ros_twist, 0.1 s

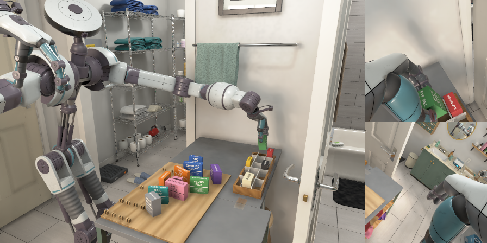R 405 -563 1390, 0 0 -100, 100 0 0, 119, tips 21 -14 152, 30 130 154, 6 130 155. L 919 368 964, 14 -5 -99, -15 -99 2, 42, tips 22 -26 153, 34 -88 154, 9 -88 154. Base. Camera 951 -1081 1490, -31 90 -29, 95 32 -1

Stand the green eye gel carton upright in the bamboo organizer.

right_twist: {linear: {x: 0.000, y: 0.000, z: 0.000}, angular: {x: 0.00, y: 0.00, z: 0.00}}
right_gripper: {position: 0.119}
right_thumb: {thumb_x: 0.000, thumb_y: 0.000, thumb_z: 0.000}
right_index: {index_x: 0.000, index_y: 0.000, index_z: 0.000}
right_middle: {middle_x: 0.000, middle_y: 0.000, middle_z: 0.000}
left_twist: {linear: {x: 0.003, y: 0.001, z: -0.072}, angular: {x: 0.00, y: -0.02, z: -0.02}}
left_gripper: {position: 0.027}
left_thumb: {thumb_x: 0.000, thumb_y: 0.000, thumb_z: 0.000}
left_index: {index_x: 0.000, index_y: 0.000, index_z: 0.000}
left_middle: {middle_x: 0.000, middle_y: 0.000, middle_z: 0.000}
cmd_vel: {linear: {x: 0.000, y: 0.000}, angular: {z: 0.00}}
